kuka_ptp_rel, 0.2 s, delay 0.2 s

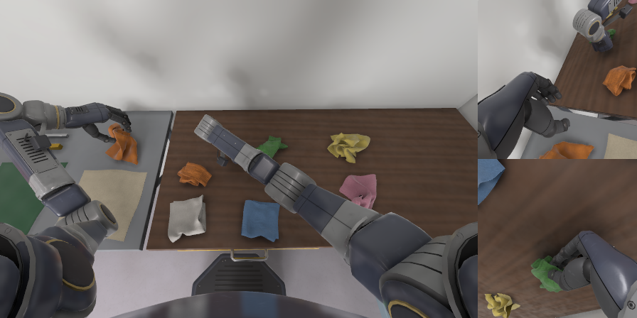R joints -26 53 -34 32 -2 -100 -56, 516 -69 843, 16 -94 -30, -5 30 -95, 2, tips 16 33 124, 21 50 125, 5 51 127, -13 47 121, -28 49 109. L joints 45 43 -4 77 59 -109 -66, 495 372 1002, 15 -19 -97, -61 75 -25, 40, tips 15 -19 125, 21 -74 126, 4 -75 125, -12 -75 122, -28 -77 109. Torso joints 623. Base. Head 0 57. Camera 104 2 1471, 54 0 -84, 0 -100 0

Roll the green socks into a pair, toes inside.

R: PTP_REL {A1 -0.09, A2 -0.03, A3 0.68, A4 0.43, A5 0.85, A6 0.29, A7 -0.19}
R: GRIP(0.0)
L: GRIP(39.3)
